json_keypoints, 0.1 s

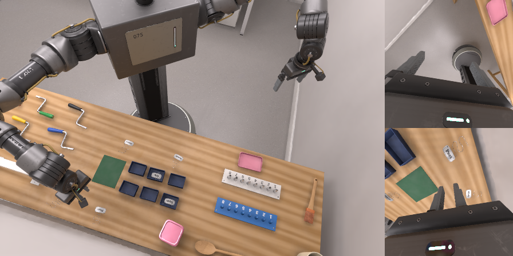R 479 -458 107, 0 0 -100, 52 -85 0, 23. L 441 453 292, 0 0 -100, 0 -100 0, 110. Base. Camera 818 -209 1100, -38 23 -89, 42 91 6
{"right": {"points": [478.8, -458.6, 227.0, 467.7, -440.1, 107.1, 490.1, -476.6, 107.0]}, "left": {"points": [441.3, 452.7, 411.9, 441.3, 387.6, 292.0, 441.3, 517.6, 291.9]}, "base": [0.0, 0.0, 0.000]}

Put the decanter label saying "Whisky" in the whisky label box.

{"right": {"points": [452.7, -510.4, 223.9, 442.4, -491.5, 103.9, 463.1, -528.9, 103.9]}, "left": {"points": [441.5, 452.8, 411.8, 441.5, 387.8, 291.8, 441.4, 517.8, 291.8]}}
